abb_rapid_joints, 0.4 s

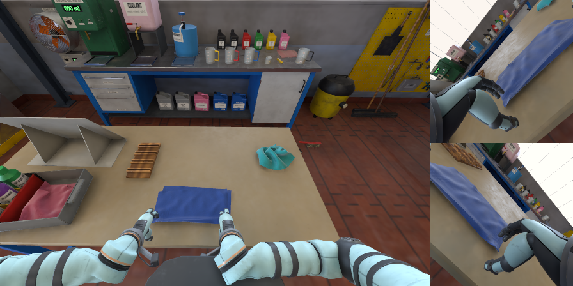R joints 25 25 -81 123 24 -123 128, 264 -30 892, 12 0 -99, 99 0 12, 53, tips 12 7 105, 18 72 105, 3 72 105. L joints 15 63 -74 137 8 -89 117, 265 216 892, 13 1 -99, -99 0 -13, 53, tips 13 -7 105, 18 -72 106, 3 -72 106. Torso joints 373. Base. Head 0 45. Camera 83 1 1505, 69 0 -72, 0 -100 0
T_ROB_R: MoveAbsJ [24.6,24.6,-81.0,122.7,24.0,-122.5,128.2], vmax, fine, tool0;
T_ROB_R: g_MoveTo 52.8;
T_ROB_R: Set_thumb [12.5,6.8,104.6];
T_ROB_R: Set_index [18.1,72.2,105.3];
T_ROB_R: Set_middle [3.4,72.2,105.1];
T_ROB_L: MoveAbsJ [14.5,63.3,-73.6,136.9,8.1,-88.6,117.5], vmax, fine, tool0;
T_ROB_L: g_MoveTo 52.8;
T_ROB_L: Set_thumb [12.8,-6.9,104.6];
T_ROB_L: Set_index [17.8,-72.4,105.5];
T_ROB_L: Set_middle [3.4,-72.3,105.5];
Set_torso [372.7];
Set_base [0.0,0.0,0.0];
Set_head [0.1,45.0];

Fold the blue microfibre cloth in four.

T_ROB_R: MoveAbsJ [24.2,23.6,-74.1,126.4,34.9,-128.2,125.5], vmax, fine, tool0;
T_ROB_R: g_MoveTo 59.4;
T_ROB_R: Set_thumb [12.5,3.1,104.6];
T_ROB_R: Set_index [18.0,75.0,105.3];
T_ROB_R: Set_middle [3.4,75.0,105.1];
T_ROB_L: MoveAbsJ [18.3,65.3,-70.0,141.2,22.7,-92.0,115.0], vmax, fine, tool0;
T_ROB_L: g_MoveTo 59.8;
T_ROB_L: Set_thumb [12.3,-3.2,104.6];
T_ROB_L: Set_index [17.8,-75.9,105.5];
T_ROB_L: Set_middle [3.5,-75.7,105.5];
Set_torso [371.6];
Set_base [0.0,-0.2,0.0];
